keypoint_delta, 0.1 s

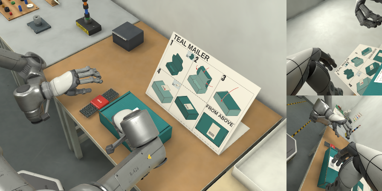R -56 836 584, 10 99 9, -45 -4 89, 60, tips 12 13 134, 25 89 136, 6 89 135, -12 89 131. L -186 844 823, 74 51 44, -57 82 1, 59, tips 12 -13 134, 25 -88 135, 7 -88 135, -11 -89 131. Base. Camera 1047, 0 74 67, 100 0 0

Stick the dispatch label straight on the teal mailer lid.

R502496494500501494496502502t500500500i500500500m500500500r500500500 L501500500496505501502497501t500500500i500500500m500501500r500501500 B500500500
